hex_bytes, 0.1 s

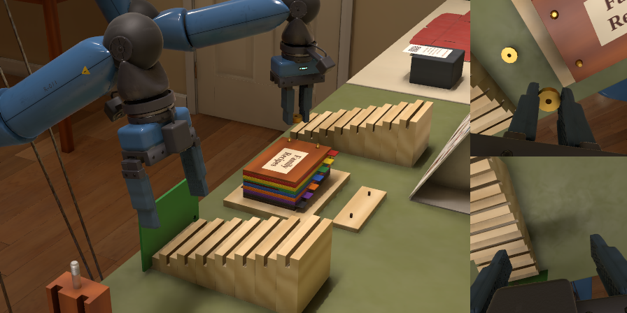R -87 482 842, 20 97 -14, -58 0 -82, 94. L 116 549 1299, 0 100 0, -94 0 -34, 24. Base. Camera 1476, 0 44 90, 100 1 0

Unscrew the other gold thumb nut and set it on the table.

8008008008008008000007977CE8527FF802A81D89800800800
